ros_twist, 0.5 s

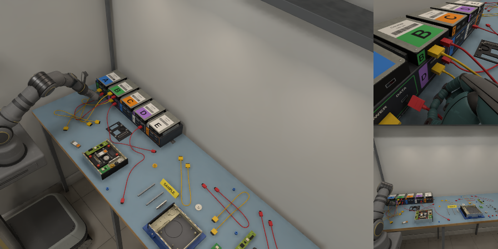R 608 135 29, 54 35 -76, 19 -94 -29, 0, tips 15 31 91, 17 42 92, 6 37 57. Base. Camera -26 -1078 1203, 54 45 -72, 71 -70 10

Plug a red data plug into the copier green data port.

twist: {linear: {x: -0.001, y: 0.000, z: 0.000}, angular: {x: 0.02, y: 0.00, z: 0.00}}
gripper: {position: 0.000}
thumb: {thumb_x: 0.000, thumb_y: -0.002, thumb_z: 0.002}
index: {index_x: 0.000, index_y: 0.000, index_z: 0.000}
middle: {middle_x: 0.000, middle_y: -0.002, middle_z: 0.002}
cmd_vel: {linear: {x: 0.000, y: 0.000}, angular: {z: 0.000}}
